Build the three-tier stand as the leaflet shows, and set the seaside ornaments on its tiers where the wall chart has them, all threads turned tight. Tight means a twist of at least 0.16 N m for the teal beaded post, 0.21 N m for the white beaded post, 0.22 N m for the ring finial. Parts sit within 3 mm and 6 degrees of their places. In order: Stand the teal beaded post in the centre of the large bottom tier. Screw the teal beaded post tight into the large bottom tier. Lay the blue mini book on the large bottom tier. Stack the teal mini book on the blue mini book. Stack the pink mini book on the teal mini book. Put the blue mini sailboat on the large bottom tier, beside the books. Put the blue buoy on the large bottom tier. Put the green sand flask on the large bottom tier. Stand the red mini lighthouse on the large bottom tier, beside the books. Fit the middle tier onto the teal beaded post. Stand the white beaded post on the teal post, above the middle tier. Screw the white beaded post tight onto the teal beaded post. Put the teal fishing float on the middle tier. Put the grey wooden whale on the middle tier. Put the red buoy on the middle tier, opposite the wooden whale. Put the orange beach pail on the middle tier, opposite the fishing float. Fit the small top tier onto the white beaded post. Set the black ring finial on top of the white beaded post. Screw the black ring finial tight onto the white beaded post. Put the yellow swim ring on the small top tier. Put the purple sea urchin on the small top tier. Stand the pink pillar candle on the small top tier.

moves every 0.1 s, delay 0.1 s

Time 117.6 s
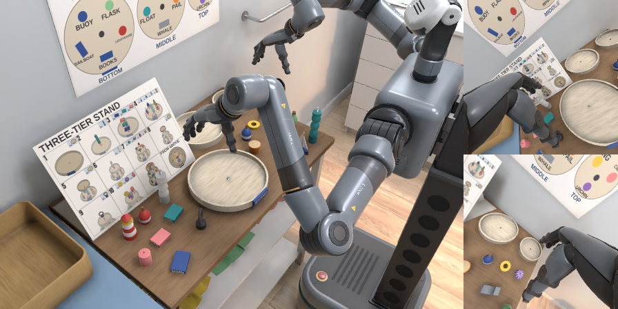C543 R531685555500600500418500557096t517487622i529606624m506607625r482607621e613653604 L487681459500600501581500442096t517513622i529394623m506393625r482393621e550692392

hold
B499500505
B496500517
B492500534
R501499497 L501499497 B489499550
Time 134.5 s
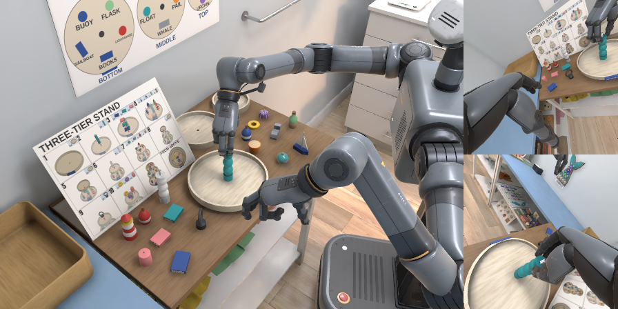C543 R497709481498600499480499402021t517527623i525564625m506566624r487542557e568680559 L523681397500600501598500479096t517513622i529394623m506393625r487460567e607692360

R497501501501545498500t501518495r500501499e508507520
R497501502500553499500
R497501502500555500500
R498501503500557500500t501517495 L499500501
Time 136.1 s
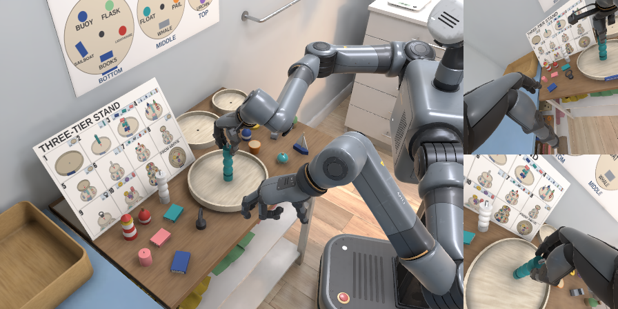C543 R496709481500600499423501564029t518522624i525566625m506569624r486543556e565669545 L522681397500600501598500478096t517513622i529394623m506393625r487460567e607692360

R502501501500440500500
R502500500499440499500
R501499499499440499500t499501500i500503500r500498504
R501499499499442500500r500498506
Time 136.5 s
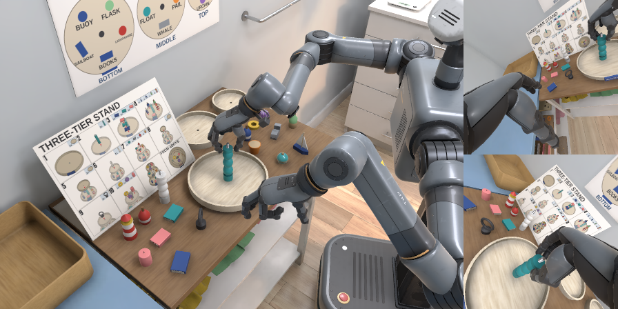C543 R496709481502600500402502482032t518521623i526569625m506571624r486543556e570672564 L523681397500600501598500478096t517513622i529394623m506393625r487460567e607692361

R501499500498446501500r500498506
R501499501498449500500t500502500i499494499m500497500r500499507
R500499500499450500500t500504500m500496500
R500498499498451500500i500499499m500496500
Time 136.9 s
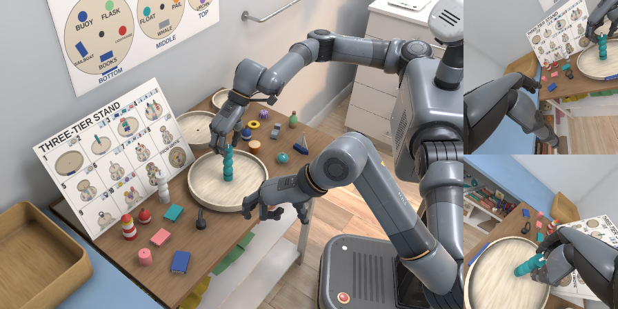C543 R496709481501600501444501417030t517523623i526570625m506569624r487540565e570674564 L523681397500600501598500479096t517513622i529394623m506393625r487460567e607692360

R501498499498466500500t500503500m500495500
Rt500503500m500498500
R501499501t500501500i500499500 L500499502
R501499500500501500500t500507498i500496499m500496498r500500498
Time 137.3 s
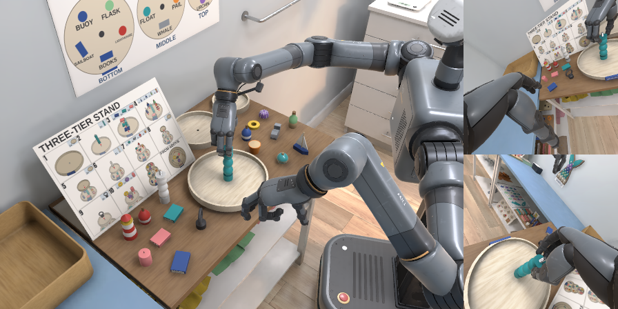C543 R496709481501600499480499402025t517526623i526569624m506567625r487540566e568675559 L522681397500600501598500479096t517513622i529394623m506393625r487460567e607692360

R500500500500517500500t501513497i499492499m500492497r500500497
R500500500501536500500t501515495i499492498m500491496
R501500501500546500500t502513496i500494499m500493497r500500497
R500500500500549501500t502515496i499493498r500500497e504497512 L501499500
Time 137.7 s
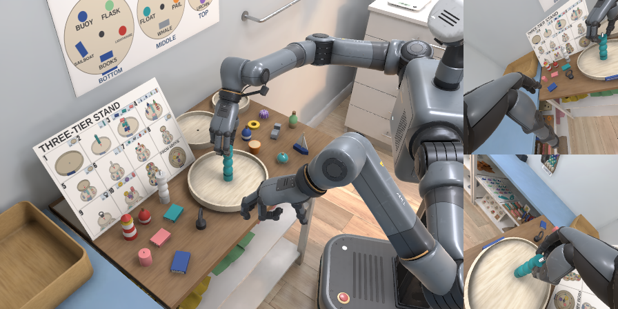C543 R496709481501600500440500420022t517528622i525568624m506566624r487540563e571674566 L522681397500600501598500479096t517513622i529394623m506393625r487460567e607692360

R500500499500550500500m500492497r500500497 L501500499
R499500499500554500500r500500497
R499500499501557500500
R499500500501559500500r500501497
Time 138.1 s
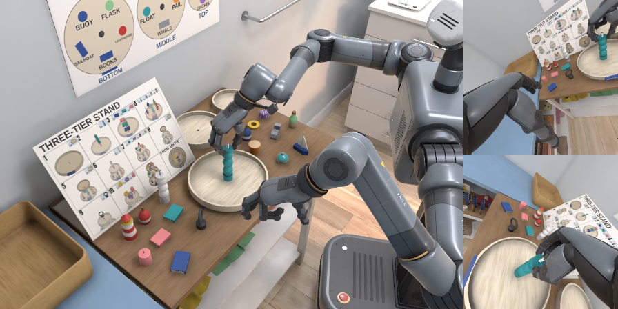C543 R496709481501600499403501477022t517528623i525567624m506565624r487541560e569672562 L523681397500600501598500479096t517513622i529394623m506393625r487460567e606693360

R498500500501560500500
R498500501501560500500
R499500501501555500500t502512497i500496499m500495498r500501499e495486446 Le500500501
R499499501502534500500t501504499i500499500m500499500r500500501e499481465
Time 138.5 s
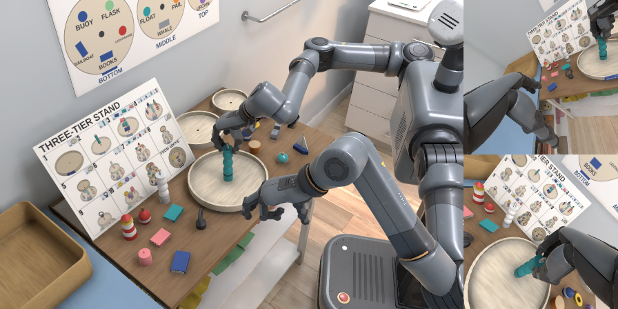C543 R496709481501600498427502568022t516527623i525566624m506565624r487542557e565669541 L523681396500600501598500479096t517513622i529394623m506393625r487460567e606693360

R499499501501513500500t501500500i500501500m500501500
Rt501499500i500502500m500501500e500493495
R499500501500500500500t501499500i500503500m500502500
Rm500502500
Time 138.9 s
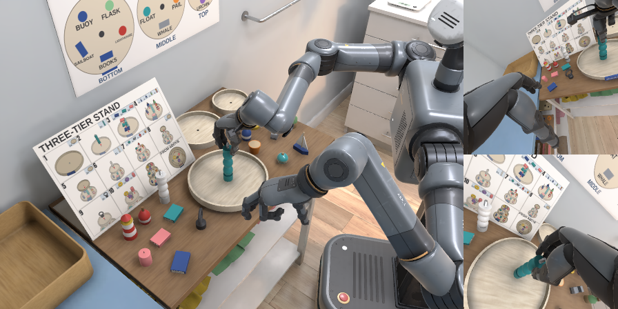C543 R496709481500600499435501576027t516523623i525568624m506566624r487541558e565666537 L523681397500600501598500479096t517513622i529394623m506393625r487460567e606693360

R500500500i500499500
Ri500499500
R500500501500496500500e500494504
R500500500500475500500
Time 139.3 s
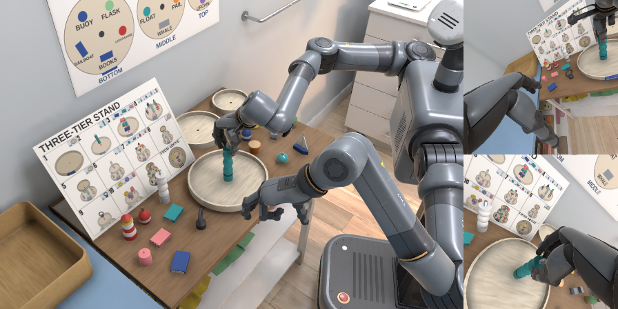C543 R496709481500600500434501575028t516523623i525568624m506568624r487541558e565665538 L523681397500600501598500479096t517513622i529394623m506393625r487460567e606693361

R500500500500453499500
R501501502499443499500t500502499
R501500502499441500500
R501500501499441500500
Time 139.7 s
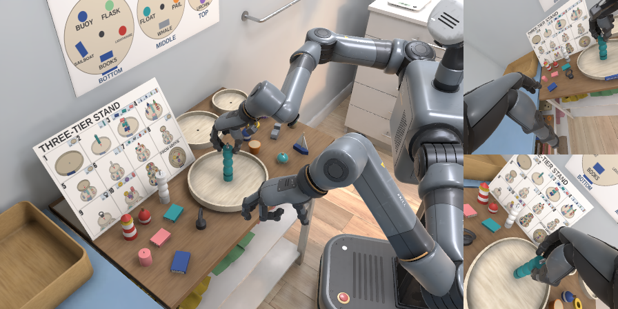C543 R496709481501600500400501506027t517524623i525568624m506568624r487541558e568666559 L523681397500600501598500478096t517513622i529394623m506393625r487460567e606693361

R501500500499441500500
R501499500499445500500
R500499500498450500500t500500501i500499500
R500499500498452500500t500502501i500502500m500496500r500499508
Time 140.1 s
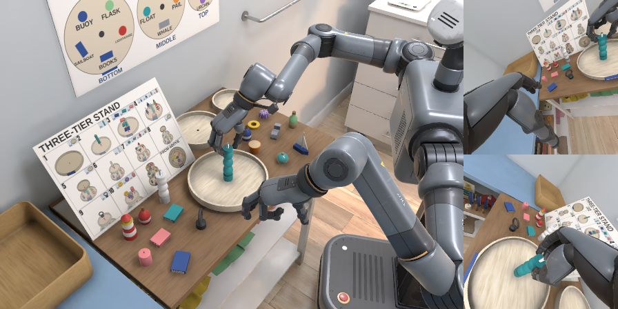C543 R496709481501600501422501438027t517525622i526569624m506568624r487541558e571670567 L523681397500600501598500478096t517513622i529394623m506393625r487460567e606693361

R501500500499452500500t500503501i500502501
R501500500499456500500t500504500m500501500
R501500499499472500500t500504500i500501500 L500500500
Rt500505499i500497499m500496499
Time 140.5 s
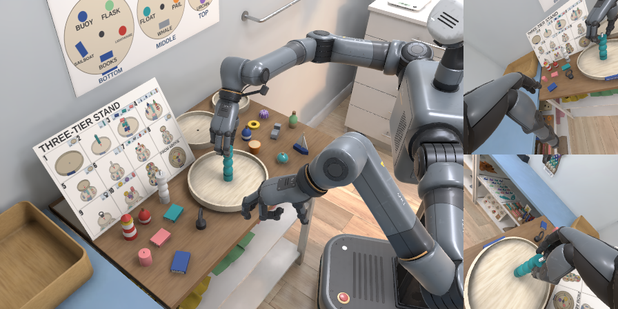C543 R496709481500600499476499403026t517527624i526571625m506568625r487540566e568673560 L522681397500600501598500479096t517513622i529394623m506393625r487460567e606693361

Rt501512497i500494499m500492498r500500497
R500500500500504500500t501515496i499493499m500491498
R500500500500520499500t501509498i500498500m500494498r500500497e505494515
R500500500500538500500t501510497i500498499m500494498r500500497
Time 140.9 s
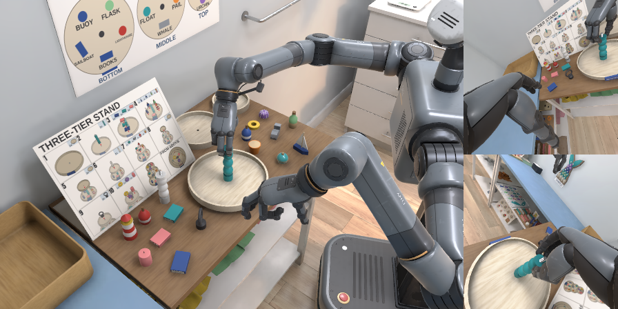C543 R496709481500600499474500403023t517528623i525568624m506566625r487541563e569672562 L522681397500600501598500479096t517513622i529394623m506393625r487460567e606693361

R500500500501546500500t502513496i500497499m500493497
R500500500500547500500t502514496i500496499m500492497r500500497e503494508
R499500499500548500500t502515496i500494499m500491497r500500497
R499500499500552500500t501516496m500491497
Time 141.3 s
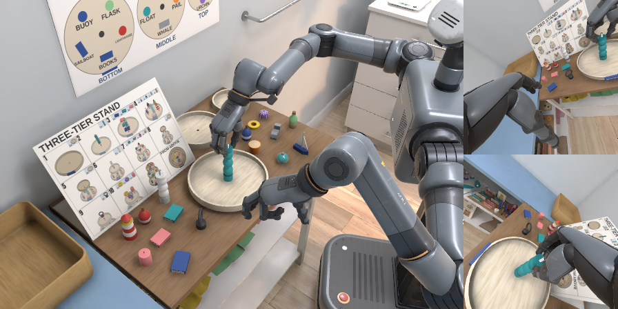C543 R497709481501600500419501441022t517528623i525568624m506566624r487541560e571669567 L523681397500600501598500479096t517513622i529394623m506393625r487460567e606693360

R498500500500557500500t501516495r500501498
R498500500500559500500
R498500500501560500500e488495453
R498500502501560500500t501517495r500501499 L499500501
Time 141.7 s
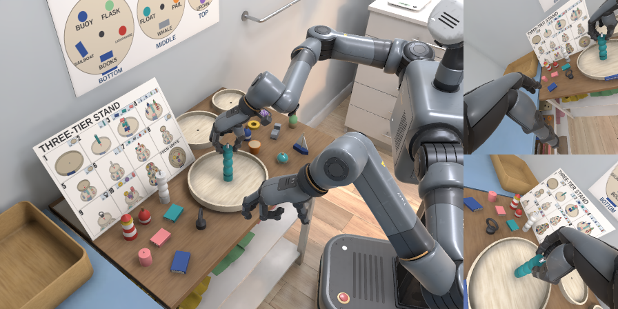C543 R496709481501600499402501521022t517527623i525567624m506566624r487541558e567667553 L523681397500600501598500479096t517513622i529394623m506393625r487460567e606693361

R498500502502556500500t501513497i500497499m500494498e495492444
R499500502502535500500t501505499i500499500m500498499
R499500502501513500500t501500500i500501500m500501500r500499501e501490486
Rt501499500i500502500m500501500
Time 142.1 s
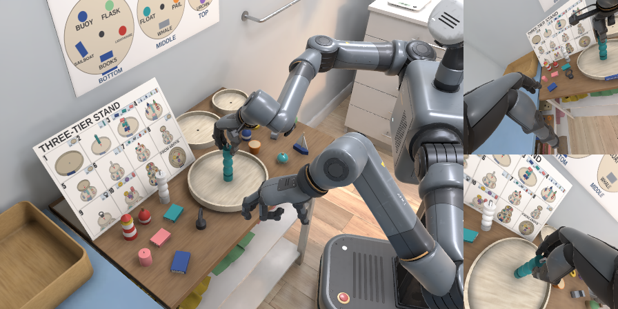C543 R496709480500600500434500575024t516526623i525567624m506566624r486542557e565664538 L523681396500600501598500479096t517513622i529394623m506393625r487460567e606693360

Rt501499500i500503500m500502500
R500500501t500500499i500503500m500503500
R500500499i500501500 L500501499
R500500500500496499500i500499500
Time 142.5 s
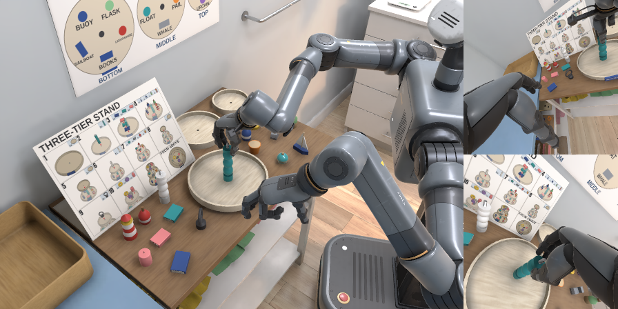C543 R496709481500600500435500576030t516523623i526570624m506569624r487541558e565663537 L522681397500600501598500478096t517513622i529394623m506393625r487460567e606693361

R500500500500475499500i500499500
R500500501500453500500t501501500
R501500502499443500500e508502556
R502500501499441500500 L500499501
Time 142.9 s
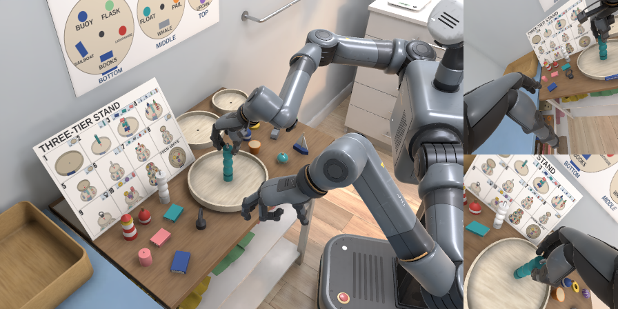C543 R496709481501600500408501538029t517523623i526569624m506569624r487541558e567663553 L523681397500600501598500478096t517513622i529394623m506393625r487460567e606693361

R501500500499441500500e512504542
R501500500499443499500
R501500500499447500500t500499500i500501500m500502500r500499503e507502519
R501499500498452500500r500499505
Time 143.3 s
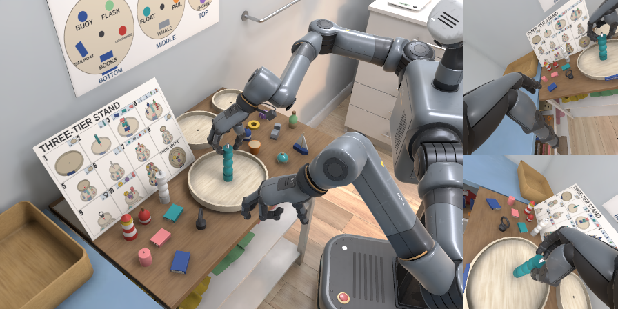C543 R496709481501600501415501447029t517523623i526569624m506570624r487541559e571665567 L522681397500600501598500478096t517513622i529394623m506393625r487460567e606693361

R500499501498454500500t500503501i500498501m500496501r500499508
R500500501499454500500m500495501r500500506
R500499500499455500500t500504500i500496500m500495500
R501500499499468499500t500505500i500501500m500499499e492515479
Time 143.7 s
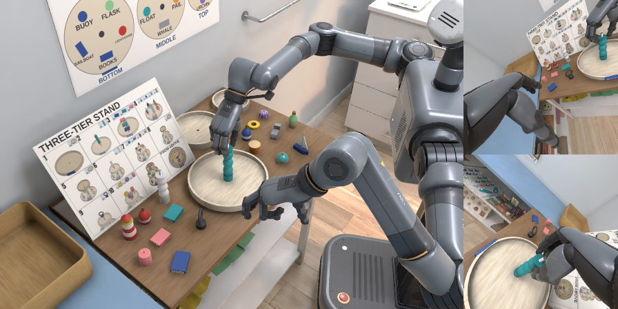C543 R496709481500600500461500408026t517526624i526569625m506567626r487540566e569669563 L523681397500600501598500479096t517513622i529394623m506393625r487460567e606693361

R502500499499486499500t500501500i500498500m500498499
R501500500500497500500t500508498i500495499m500495498r500500499
R500500500500501500500t501515496i499491498m500491497r500500497
R500500500501515500500t501519494i499491497m500489496
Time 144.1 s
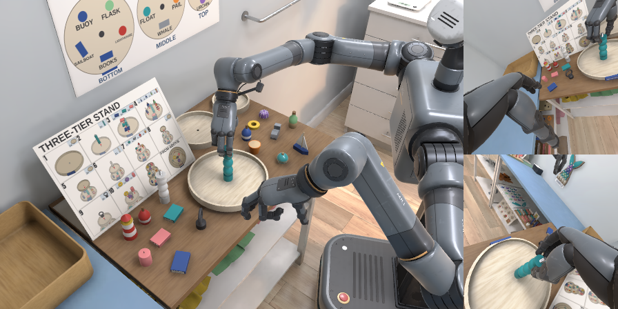C543 R496709481500600499480499402023t517527624i525567625m506566625r487540566e568672560 L523681397500600501598500479096t517513622i529394623m506393625r487460567e606693361

R500500500501533500500t501514496i499493498m500491497r500500497
R500499501500544500500t501513497i500495499m500493498r500500497
R500499500500546500500t501515496i500494498m500492497r500500497
R499500500500546500500t502517495i499492498m500491497r500500497
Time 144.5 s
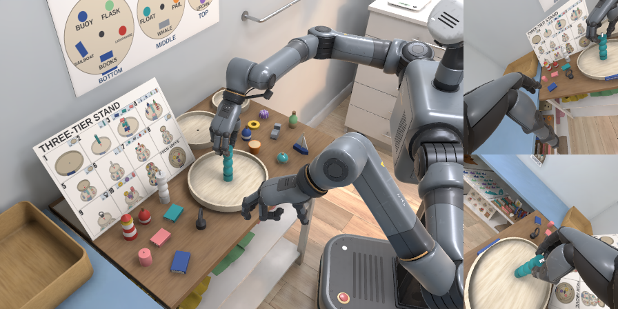C543 R497709481501600500436501424022t517527624i525566625m506566625r487540562e571668567 L523681397500600501598500479096t517513622i529394623m506393625r487460567e606693361

R499500500500549501500t502518495m500490496r500500497e498486493
R499500501500553501500 L500500501
R499500501500556500500r500501498
R498500501500558500500e488493458
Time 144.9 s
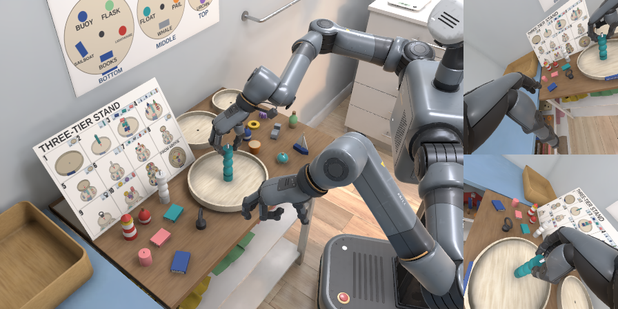C543 R496709480501600499400501499022t517527624i525566624m506566625r487541558e569664560 L523681397500600501598500479096t517513622i529394623m506393625r487460567e606693360

R498500502501559500500
R499500502501559500500m500491497r500501499
R499500502501546500500t500509498i500496499m500496499
R500500502501523500500t500501500i500501500m500501500r500499500
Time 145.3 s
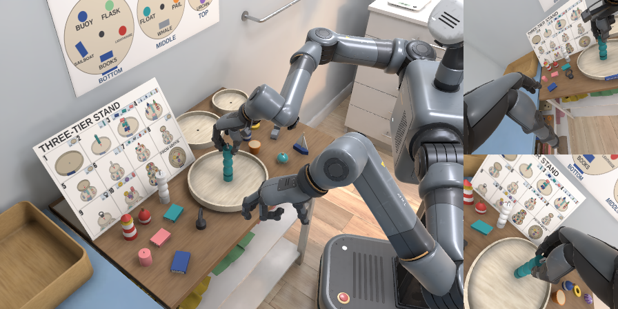C543 R496710480501600499427501568022t517527624i525565624m506565625r487542557e565664539 L523681396500600501598500479096t517513622i529394623m506393625r487460567e606693360

R500500502t500499500r500499501 L500499502
Rt501499500i500502500m500502500
R500500501500486500500t500500499i500503500m500503500e501494515
R500501499500462499500t500500499i500503500m500503500 L500500499
